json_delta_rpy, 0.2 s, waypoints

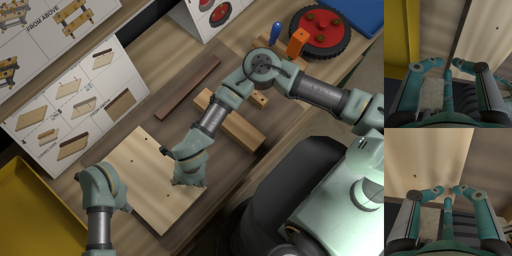R 388 159 59, 1 2 -100, -34 -94 -2, 20, tips 0 -18 146, 16 9 147, -16 9 147. L 467 366 143, 0 0 -100, 71 -70 0, 20, tips 0 18 147, 16 -9 146, -15 -9 147. Base. Camera 139 399 1345, 26 -26 -93, -72 -70 0

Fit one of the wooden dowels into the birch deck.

{"right": {"position": {"x": 0.3, "y": 0.2, "z": 11.7}, "rotation": {"roll": -0.9, "pitch": 0.3, "yaw": 0.0}, "grip": 0.13, "thumb": {"thumb_x": 0.0, "thumb_y": 0.8, "thumb_z": 0.0}, "index": {"index_x": -0.5, "index_y": -0.6, "index_z": -0.5}, "middle": {"middle_x": 1.0, "middle_y": -1.0, "middle_z": -0.5}}, "left": {"thumb": {"thumb_x": 0.0, "thumb_y": 0.2, "thumb_z": -0.7}, "index": {"index_x": 0.3, "index_y": -0.3, "index_z": 0.1}, "middle": {"middle_x": 0.0, "middle_y": -0.3, "middle_z": -0.2}}, "base": {"forward": 0.1, "left": 0.0, "turn_left": 0.0}}
